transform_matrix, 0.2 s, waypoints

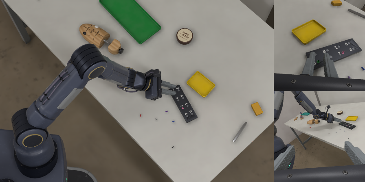R 466 -64 279, -18 94 -28, 96 10 -25, 110. L 545 477 47, 81 10 -58, 12 -99 0, 18. Camera 511 -207 1767, -6 36 -93, 99 11 -2
right matrix: 0.209 0.962 -0.176 0.466 0.316 0.103 0.943 -0.064 0.925 -0.253 -0.283 0.279; gripper: 0.110
left matrix: 0.580 0.120 0.806 0.545 0.072 -0.993 0.096 0.477 0.811 0.002 -0.585 0.047; gripper: 0.018

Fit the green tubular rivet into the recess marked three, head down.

right matrix: 0.208 0.962 -0.176 0.465 0.316 0.104 0.943 -0.064 0.926 -0.251 -0.282 0.279
left matrix: 0.572 0.097 0.814 0.548 0.053 -0.995 0.082 0.478 0.818 -0.004 -0.575 0.039; gripper: 0.014
